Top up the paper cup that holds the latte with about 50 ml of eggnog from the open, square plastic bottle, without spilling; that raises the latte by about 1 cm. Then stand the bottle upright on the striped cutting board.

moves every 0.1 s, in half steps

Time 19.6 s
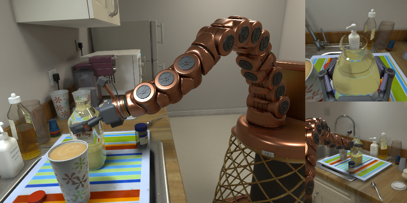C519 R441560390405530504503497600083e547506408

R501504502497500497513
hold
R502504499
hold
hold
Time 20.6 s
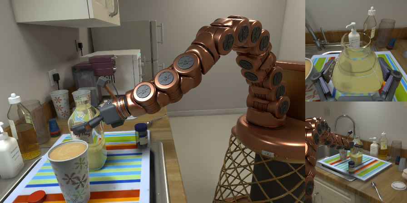C519 R442561390405531503503499600096e547506408

R529492499
R532494500
R540492500
R550486498
R568470496
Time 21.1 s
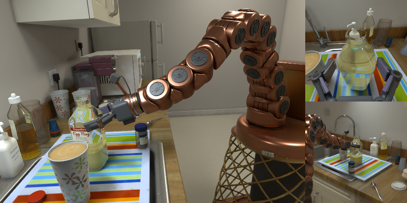C519 R452558390405531503503499600096e556501407

R583458498
R583454496e579454497
R571454498
R548468499
R529476499
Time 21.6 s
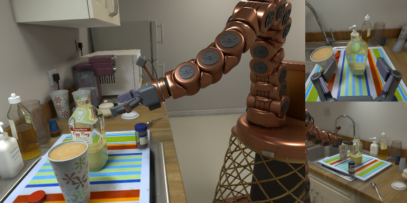C519 R471547389405531503502499600096e574490408

R514490498
hold
hold
hold
hold
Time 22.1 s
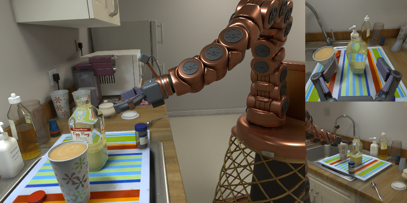C519 R473546389405531503503499600096e575489408

hold
hold
hold
hold
hold
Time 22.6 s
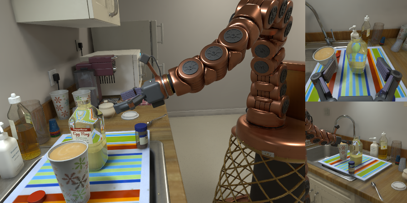C519 R473546389405531503503499600096e575489408

hold
hold
hold
hold
hold
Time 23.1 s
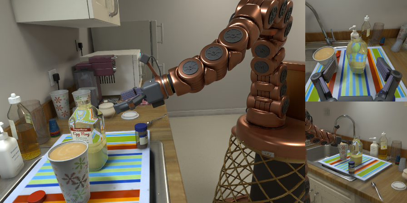C519 R473546389405531503503499600096e575489408

hold
hold
hold
hold
hold
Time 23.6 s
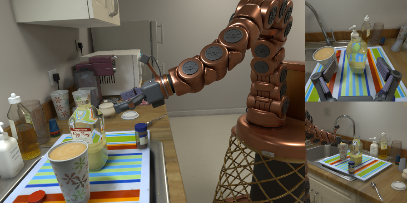C519 R473546389405531503503499600096e575489408

done
